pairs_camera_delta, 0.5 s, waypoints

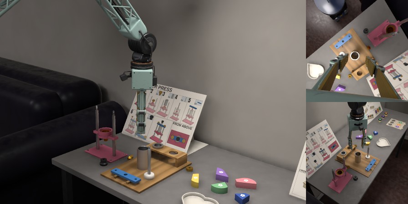R -51 92 1600, -3 96 29, -6 -30 95, 74. Camera 1539, 1 -96 -29

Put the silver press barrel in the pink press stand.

position x=+10 y=+64 z=+9 rotation rx=-0.2 ry=+0.3 rz=-0.9
